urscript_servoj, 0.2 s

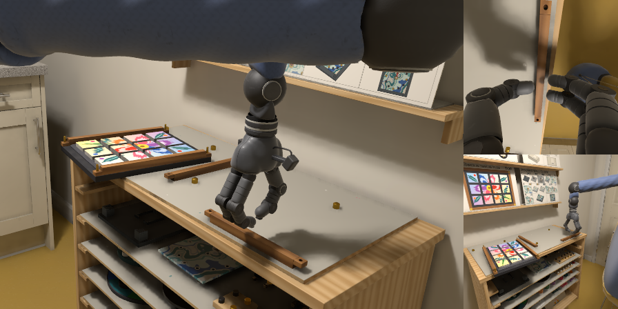R joints 113 77 -120 128 -81 -1 -27, 520 -482 58, -1 0 -100, -98 22 1, 21, tips 0 -23 158, 15 21 160, -15 21 160. Torso joints 640. Base. Camera -245 -902 493, 80 50 -33, 55 -83 7
servoj([1.9732, 1.3455, -2.1000, 2.2410, -1.4147, -0.0139, -0.4760])
rq_move(219)
set_thumb([0.000, -0.023, 0.158])
set_index([0.015, 0.021, 0.160])
set_middle([-0.015, 0.021, 0.160])
set_torso([0.640])
set_base([0.000, 0.000, 0.0000])

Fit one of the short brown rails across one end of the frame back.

servoj([1.9547, 1.3525, -2.1033, 2.2322, -1.3943, -0.0248, -0.4835])
rq_move(218)
set_thumb([0.000, -0.023, 0.159])
set_base([0.000, 0.000, 0.0003])
